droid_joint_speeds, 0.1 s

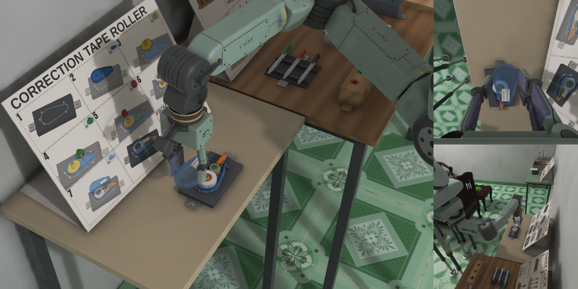R joints 17 109 -85 103 -71 90 -9, 616 294 862, 1 1 -100, 100 10 1, 49. Torso joints 554. Camera 61 898 1755, 44 -55 -71, -78 -62 -1

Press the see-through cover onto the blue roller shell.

[0.32, -0.14, -0.02, 0.35, -0.11, -0.08, -0.14, 0.66, 0.001]
